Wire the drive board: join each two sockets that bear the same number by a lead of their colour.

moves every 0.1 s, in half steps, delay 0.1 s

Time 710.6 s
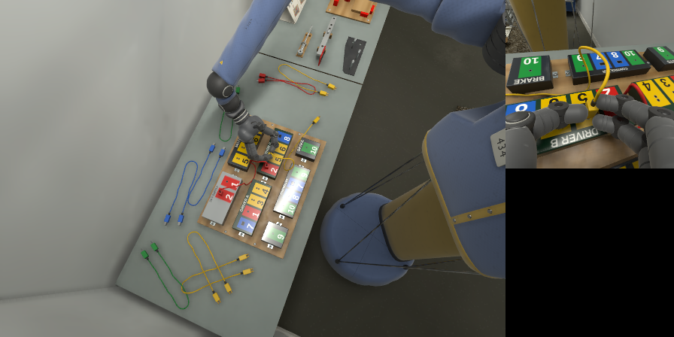C571 R506770355557563447435495424006t500486657i515515662m485515662e528640449

hold
hold
hold
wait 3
R504502499
R504502501
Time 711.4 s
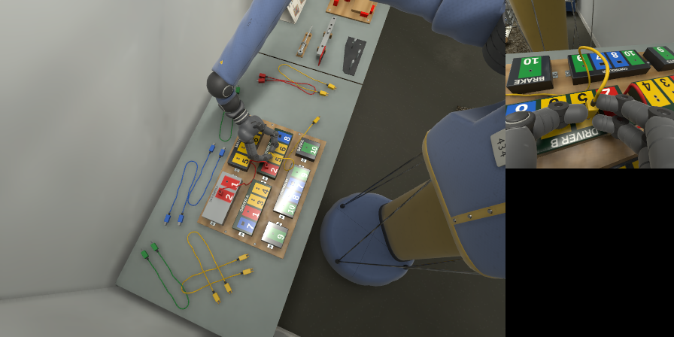C571 R506770355557563447435495424006t500486657i515515662m485515662e528640449

R507502503
R507502505
hold
R507504503
hold
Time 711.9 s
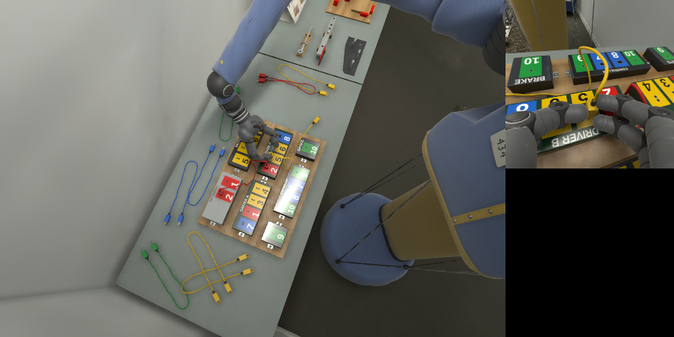C571 R506770356557563447435494424006t500486657i515515662m485515663e528640449

hold
R507506503
R507508503
R509512502
R509514502
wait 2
R507516503
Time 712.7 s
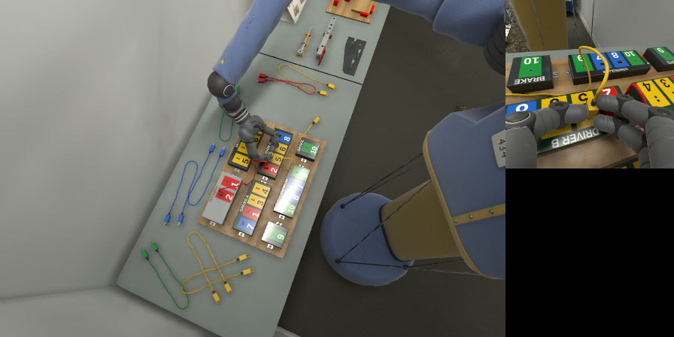C571 R506770356557563446435494424006t500487657i515515662m485515663e529640449

hold
R509518502
hold
hold
hold
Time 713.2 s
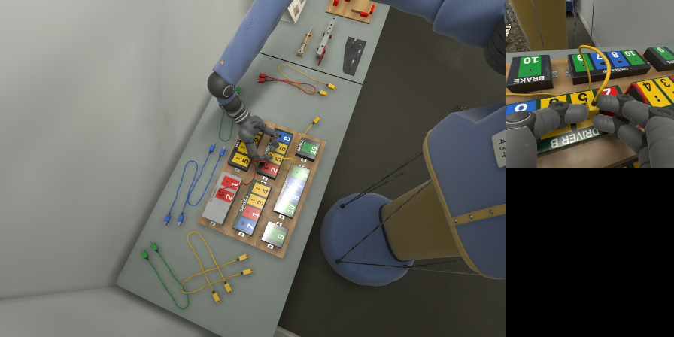C571 R506771355557563446435494424006t500487657i515516661m485515663e528641449

hold
R507514503
R507510503
R505506503
R504502501
R504500501
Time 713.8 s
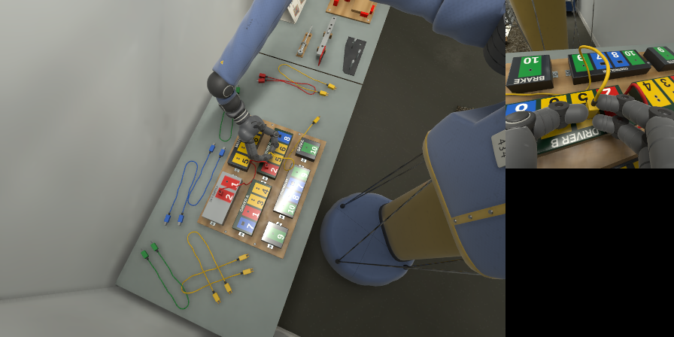C571 R506771356557563447435494424006t500487657i515516661m485515663e528641449

R504496499
hold
hold
hold
hold
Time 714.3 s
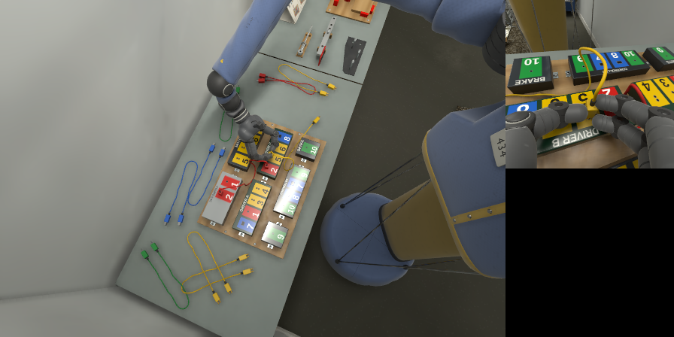C571 R506770356557563446435494424006t500486658i515515661m485514662e529640450

hold
hold
hold
hold
hold
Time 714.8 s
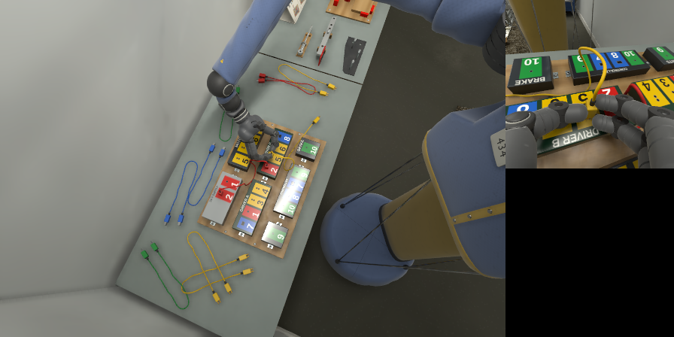C571 R506770356557563446435495424006t500486658i515515662m485514662e529640449

hold
hold
hold
hold
hold
hold
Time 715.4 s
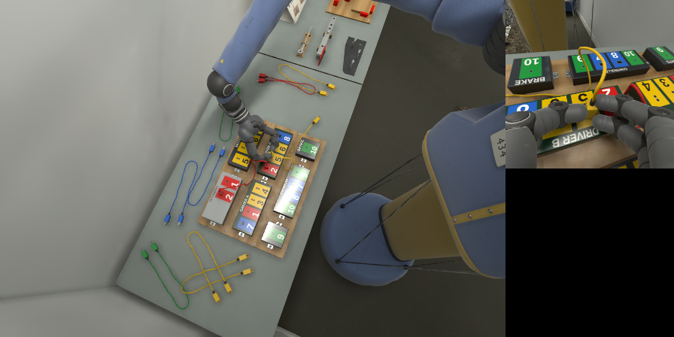C571 R506770356557563446435494425006t500486658i515515662m485514662e529640450

hold
hold
hold
hold
hold
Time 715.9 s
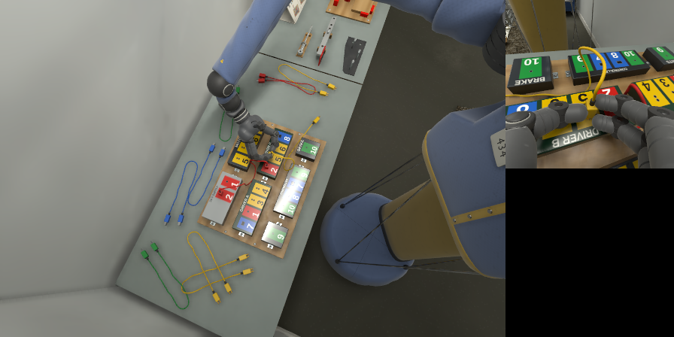C571 R506770356557563446435494424006t500486658i515515662m485514662e529640449

hold
hold
hold
hold
hold
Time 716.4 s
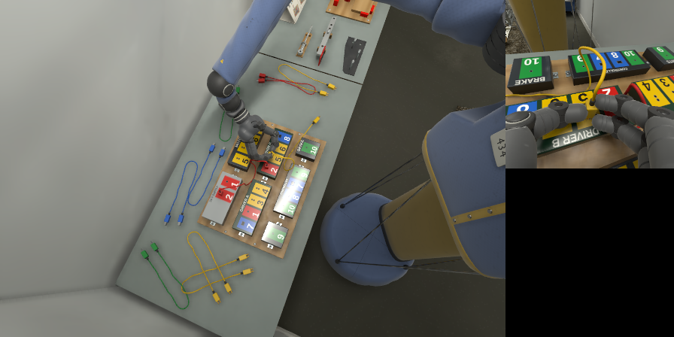C571 R506770356557563446435494424006t500486658i515515662m485514662e529640449

hold
hold
hold
hold
hold
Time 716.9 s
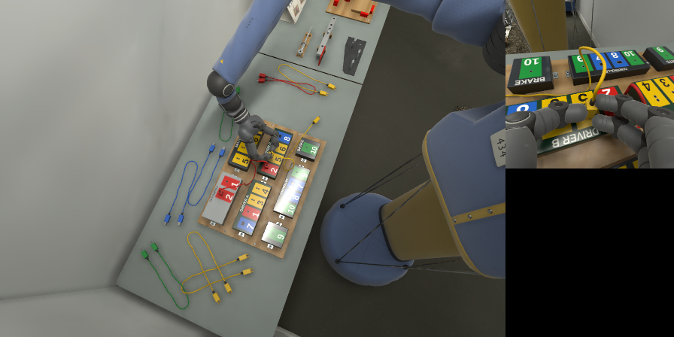C571 R506770356557563447435495424006t500486658i515515662m485514662e529640449

hold
Rt500520486i500479488m500479487
hold
hold
hold
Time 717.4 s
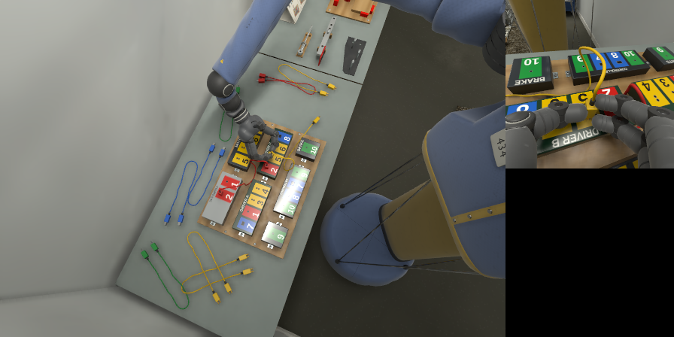C571 R506770356557563446435494425006t500486658i515515662m485514662e529640449

hold
R504496499
R504490499
R504486501
R503482504
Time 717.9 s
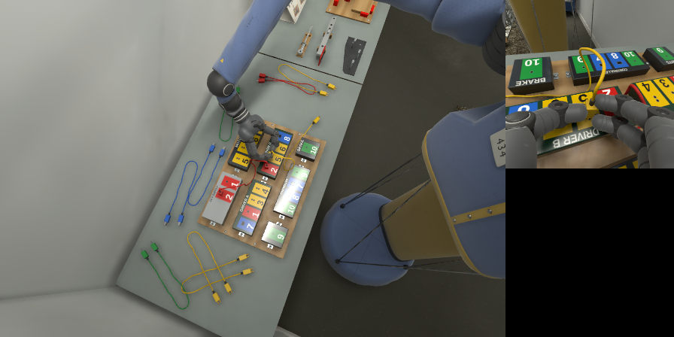C571 R506769356557563446435495425006t500486659i515514662m485514663e529640450

R498480511
R489482518
R480486524
R475492526e483488487
R483494516
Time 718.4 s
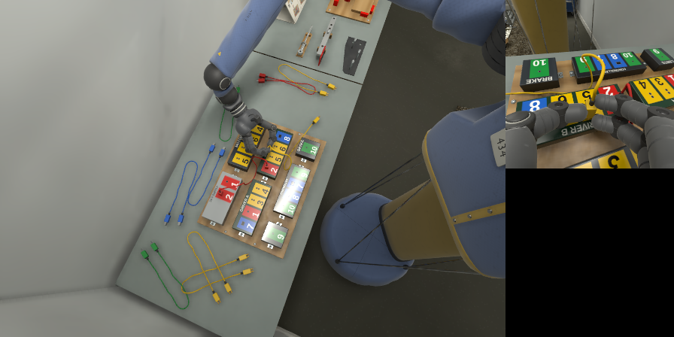C571 R503766361556563446434494425006t500486659i515514662m485514663e530638451

hold
hold
hold
R507500494498490498500
R511504492495482497500
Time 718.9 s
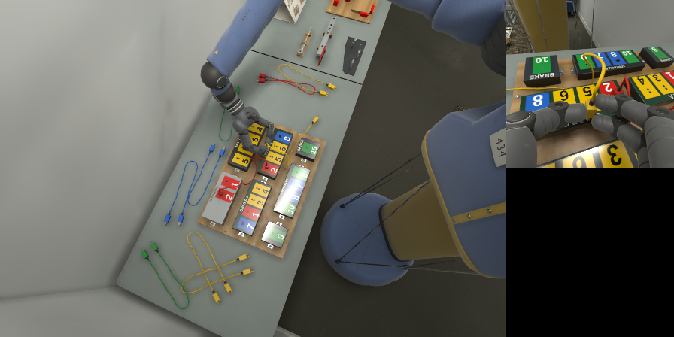C571 R501765362557563447435495424006t500486659i515514662m485514663e529636450

R512506487495478495500
R514506487495478495500
R516504487495478497500
R516504489495478497500
R511502485
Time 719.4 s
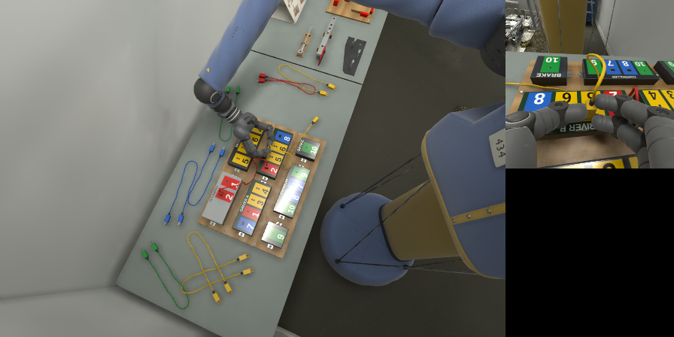C571 R505767360568558455450492414006t500486659i515514662m485514663e519637439

R504502481498494498500
R503502485500498500500
R503502487
R502500491
hold
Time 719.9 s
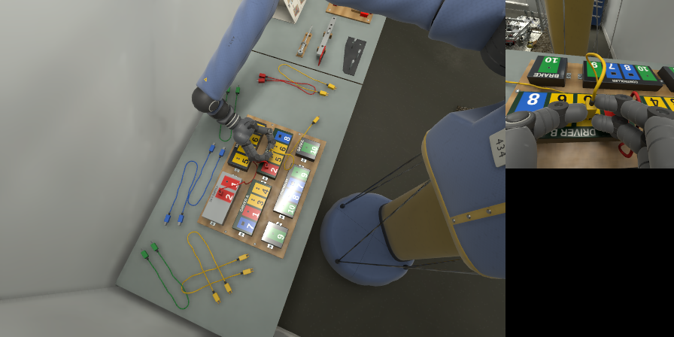C571 R505768357571556458454492412006t500486659i515514662m485514663e515638434

hold
hold
hold
R504498497498496502500
R504500497498492502500
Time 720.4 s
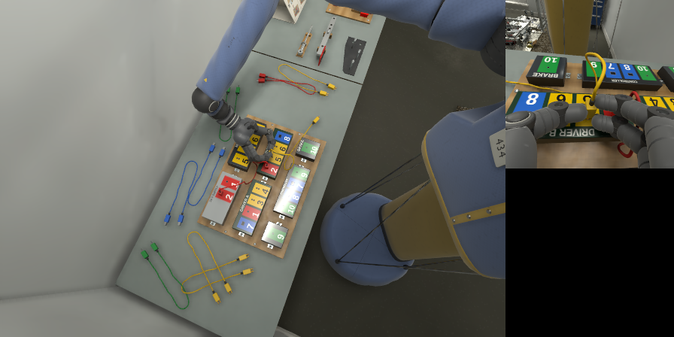C571 R505768357571557458454492411006t500486659i515514662m485514663e515638434

R505502497
R505502495
R505502497
R504502497
R504504499
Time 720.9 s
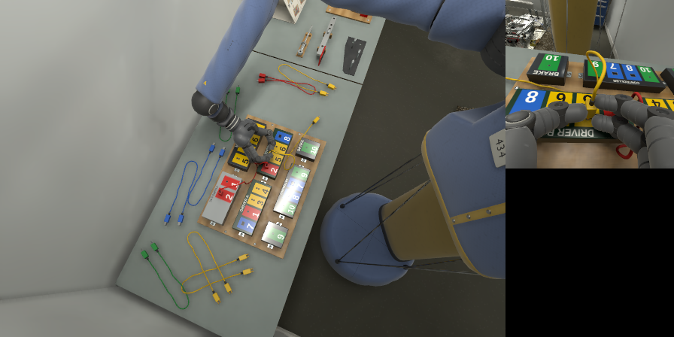C571 R506769356572557460457490410006t500486659i515514662m485514663e513638432

R504502497
hold
hold
hold
R504504499
R504508499
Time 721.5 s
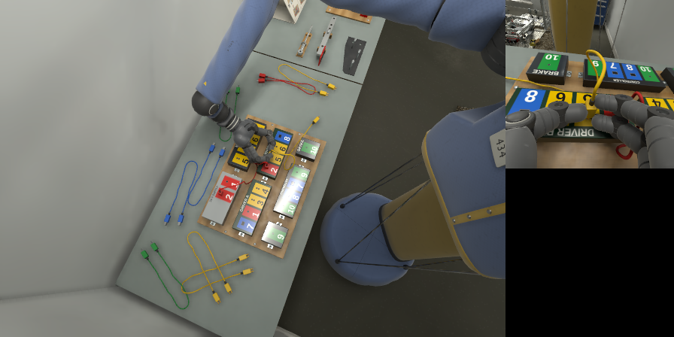C571 R506770356572557460457490410006t500486659i515514662m485514663e513639432

hold
hold
R504510499
R504512499
hold
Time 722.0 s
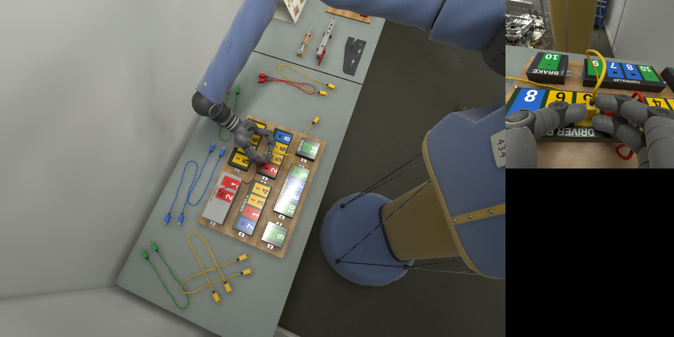C571 R505770356572557460457490410006t500486659i515514662m485514663e513639431

hold
hold
hold
R506510499502506500500
R506512501502512500500
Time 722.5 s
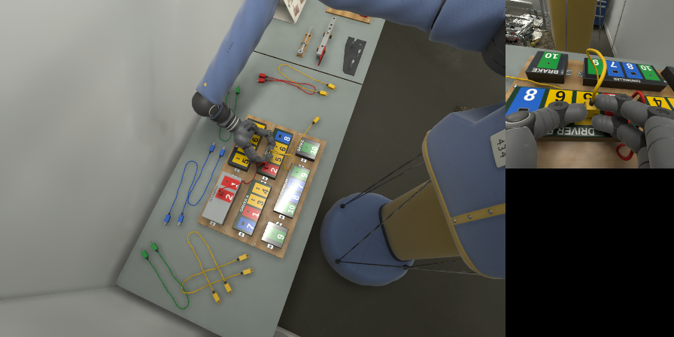C571 R505771356572557459457490410006t500485659i515514661m485514663e513640431

hold
hold
hold
R506510499
R506512499
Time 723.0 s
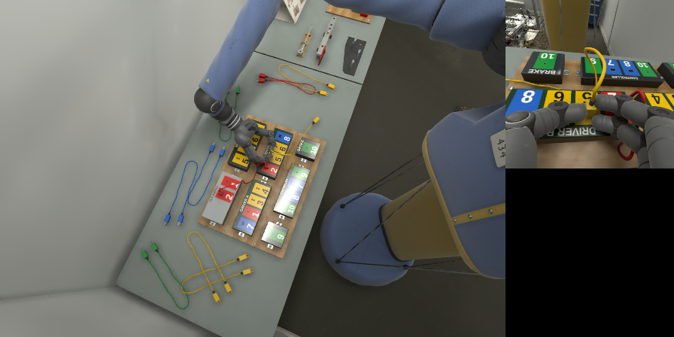C571 R505771356570557456452491413006t500485659i515514661m485514663e516641434

hold
R506512501
hold
hold
R506514501
R506516501
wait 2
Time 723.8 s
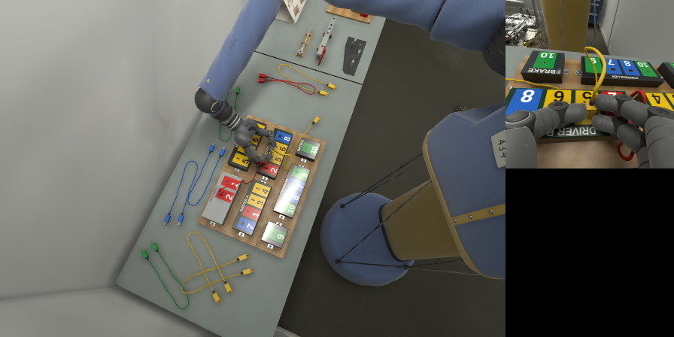C571 R506772356569557456452490413006t500485659i515514661m485514662e516641434

R504512499
R504506499
R504502499
R504498499
hold
R504496499
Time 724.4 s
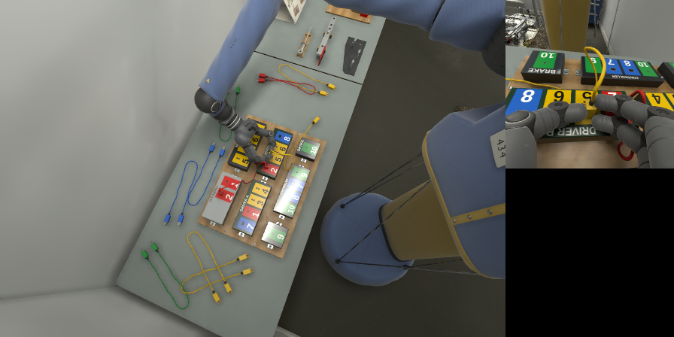C571 R505772356569557456452491413006t500485659i515514662m485514663e516641435

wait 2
Rt500519487i500481489m500482488
Rt500509493i500491493m500491492
Rt500498498i500502497m500502496
Rt500493500i500506498m500506497
Rt500492500i500506499m500507498
R502498500i500506500m500506500
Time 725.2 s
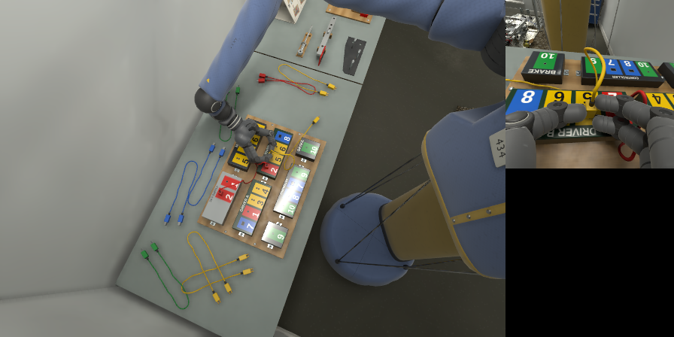C571 R506771356570557456452491413010t500483658i515516659m485515660e516641435

Rt500498500i500502500m500504500
hold
Ri500499501
Rm500501501
Rm500500501
R504498497500502500500
Rm500499500
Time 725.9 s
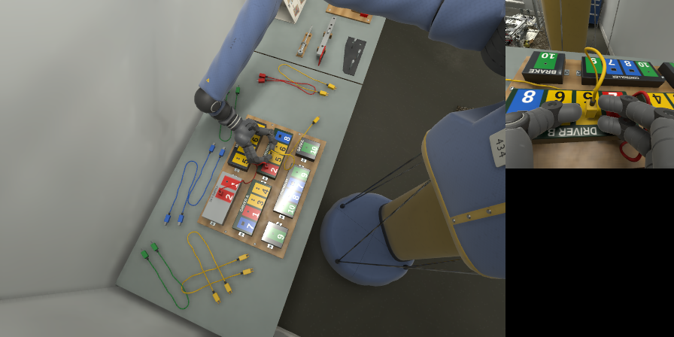C571 R506771356570557456452491413020t500478658i515520660m485522660e516641435

Rm500498500
R500496500e489494488
R498492502m500498500e487492488
R491488506e489492488
R482484512e487494486
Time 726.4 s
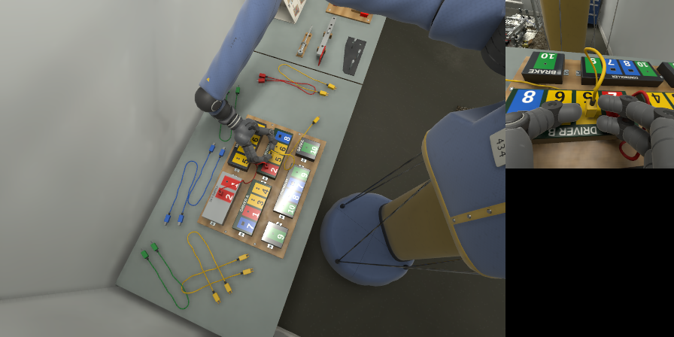C571 R505771357569557455451491413019t500478658i515520660m485520660e516640435

R472478522
R462474534
R455474542
R453476540
R465484530
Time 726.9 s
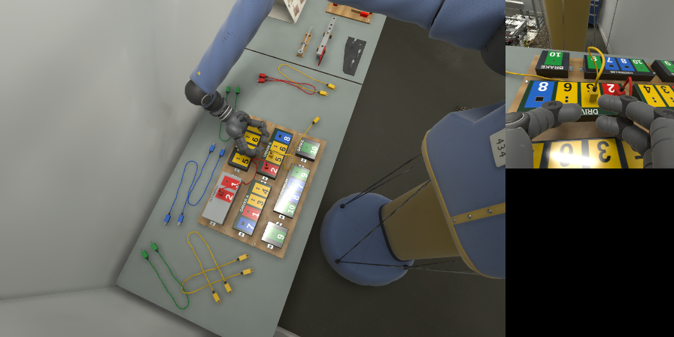C571 R496766364569557455451491413019t500478658i515520660m485519660e513636432

R484492511
hold
hold
hold
hold
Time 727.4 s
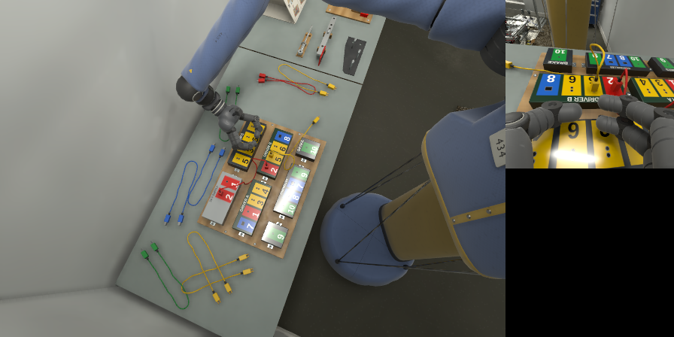C571 R491765368569557455451491413019t500478658i515520660m485519660e511634429

R514494497518508509500
R522492496538516515500
R526488497545524521500e566470584
R523488493546528525500
R521490494546532527500
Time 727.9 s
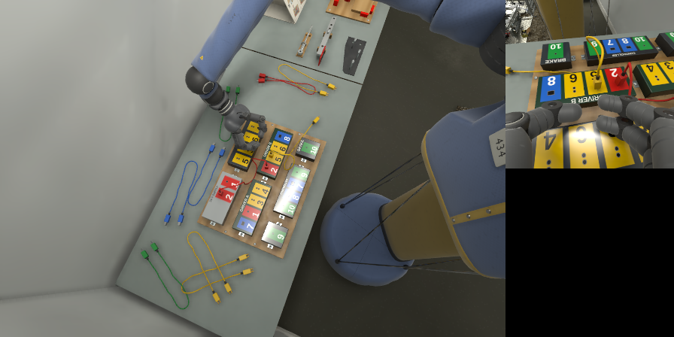C571 R495764367557574464441506419019t500478658i515520660m485519660e519631442

R519492492544534528500
R521494492543536530500
R521494494539536531500
R524496495537538533500
R524498495533538534500e515496513
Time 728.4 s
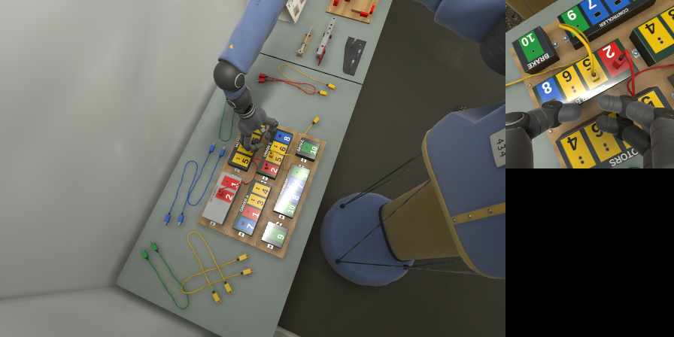C571 R499764367526595484417513446019t500478658i515520660m485519660e532626455

R523506493529534533500e503500504
R519514492522528528500
R515512495514518518500
R508506498506508507500
hold
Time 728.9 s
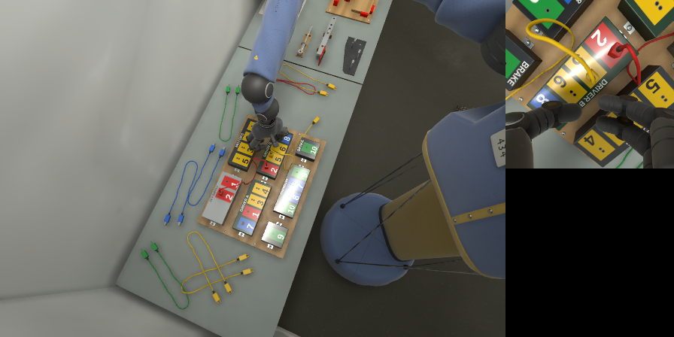C571 R503766366501600500405501469019t500478658i515520660m485519660e532627455

hold
R507500482500500502500
R512502467
R512502461
R511500463
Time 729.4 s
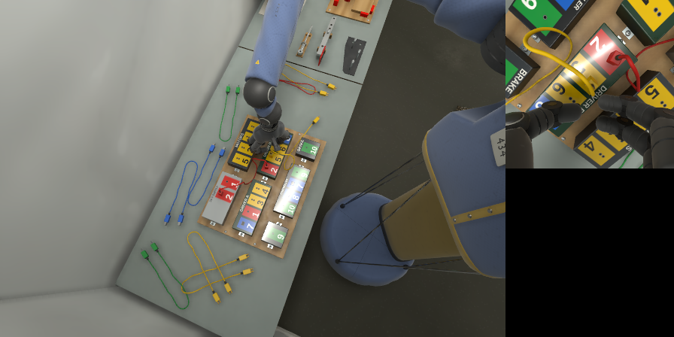C571 R504767363500600500405500470019t500478658i515520660m485519660e530628454

R510498469
R510498480
R506498489
hold
hold
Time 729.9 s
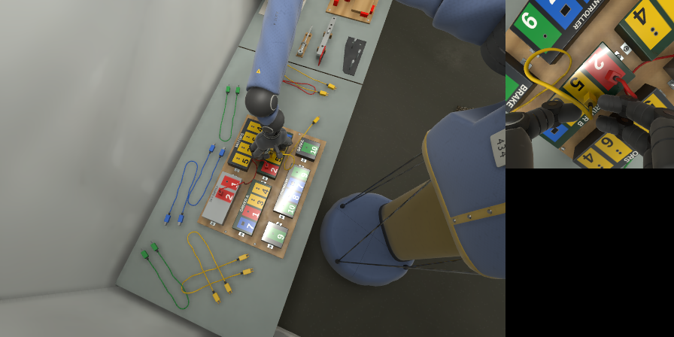C571 R506767357500600500405500469019t500478658i515520660m485519660e527630450

hold
Rt500505501i500495500m500495500
hold
Ri500495500m500495500
Rt500504500i500496500m500496500
Rt500501498i500498499m500498499
Rt500508494i500492496m500493496
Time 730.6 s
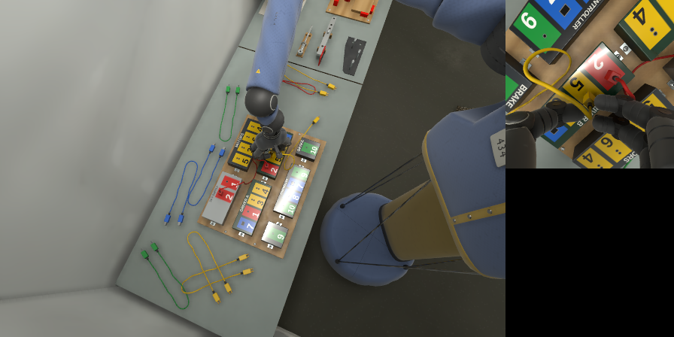C571 R506767357500600500405500469007t500484659i515514660m485514660e527630450

Rt500502499i500497499m500498499
Rt500507497i500493497m500494497
Rt500498502i500501501m500501501
Rt500498502i500503502m500503502
Rt500497503i500504503
Ri500503502
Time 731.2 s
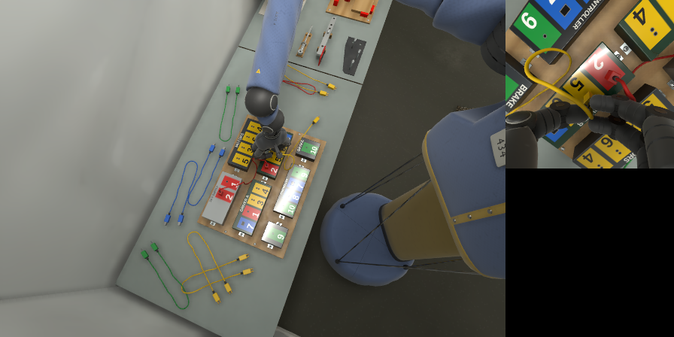C571 R506767357500600500405500469000t500487657i515510659m485510658e527630450

Rt500500501
R504498497500502500500
R504502497
R502504498
R502504498i500500499e500500500
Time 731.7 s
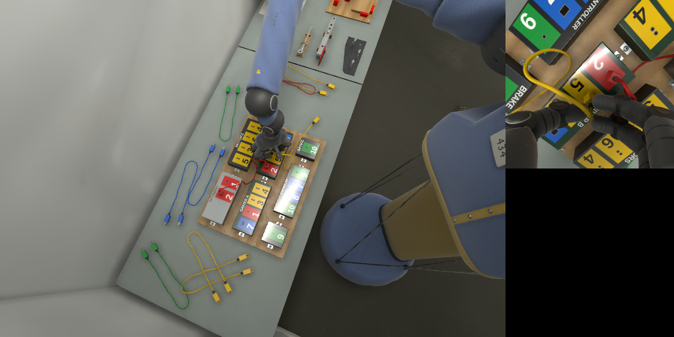C571 R506768357500600500405500470004t500486659i515513661m485513660e527630450

R502504498e500498502
Rt500499500
hold
Rt500498501
Ri500501501
R504502499t500498502
R504504499
R504508499
R504510499t500498503i500501502
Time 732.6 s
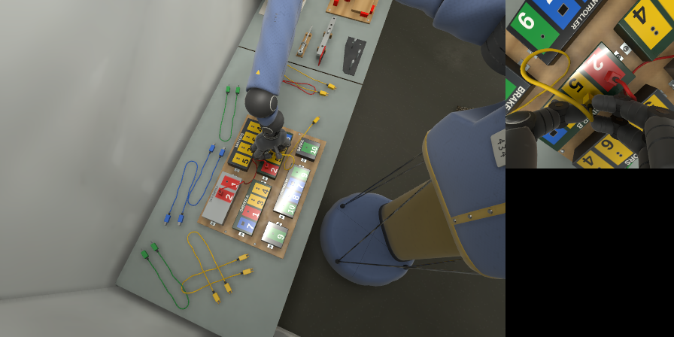C571 R505769357500600500405500470003t500487657i515512659m485513660e526630449

hold
Ri500502502
Ri500502502
Rt500498504i500502503
hold
R502508500i500503503
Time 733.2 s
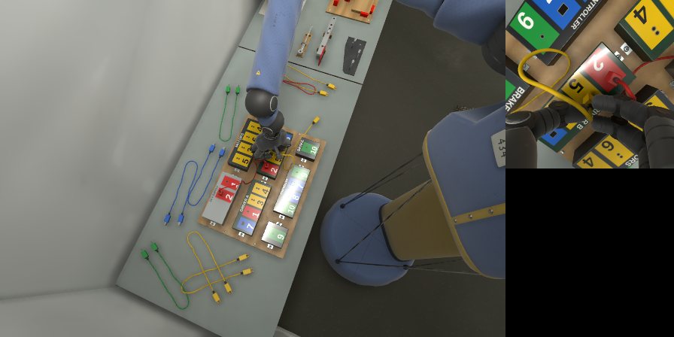C571 R506769357500600500405500470003t500487658i515512659m485513660e526630449

R502512500
R502514500t500497504
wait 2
R502516500i500504503
R502518500t500496505
Ri500505504
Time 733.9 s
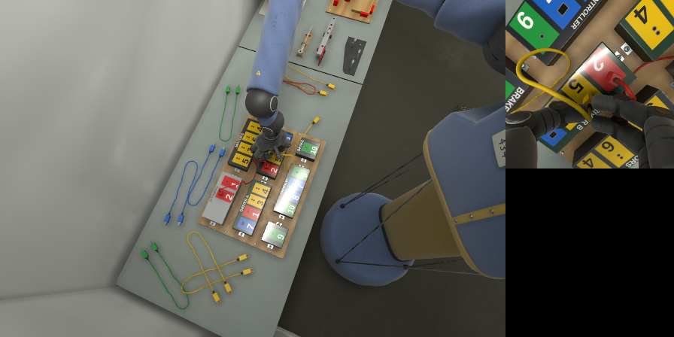C571 R506770357500600500405500470003t500487657i515511659m485513660e526631449

Rt500497504i500503503
Rt500501500i500499500m500497498
Rt500504498i500496499m500495497
Rt500507497i500494498m500493496
R502508500t500507498i500495499m500494497
R500502500
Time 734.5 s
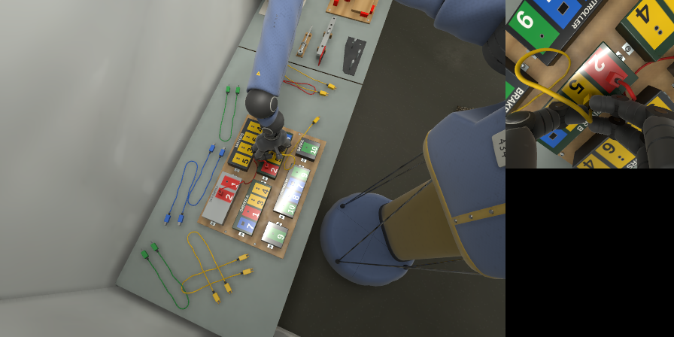C571 R506770357500600500405500470000t500488655i515508656m485508657e526631449

R500496500i500497500m500499500
R500490500t500504500i500498501m500501502
R500486498t500502500m500502502
R500484498t500502500i500498500m500502502
Rt500501500i500498500
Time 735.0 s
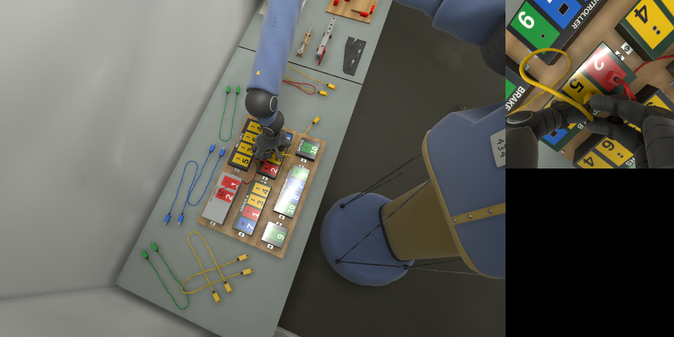C571 R506769357500600500405500470000t500489657i515509659m485506658e526631449

R502492498i500499501m500501502
Rt500501500i500500501
Rm500501501
hold
Rt500497500i500504500m500504500
Rt500492501i500510501m500510501
Rt500488501i500513501m500513501
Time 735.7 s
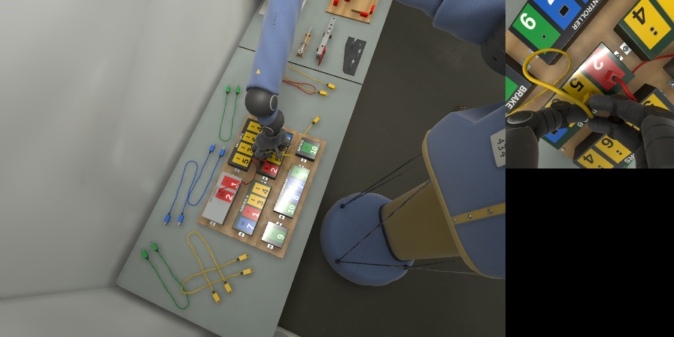C571 R506768357500600500405500470000t500488658i515509660m485509659e526630449

Ri500511500m500511500
Rt500494500i500507500m500507500
hold
hold
hold
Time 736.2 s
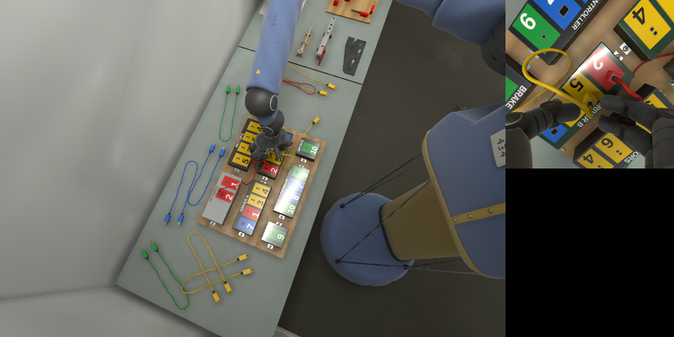C571 R506768357500600500405500470024t500476659i515522660m485522660e526630449

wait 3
R498496513
R494494530
R489488545e534482536
R488486549e536480538
R493488534
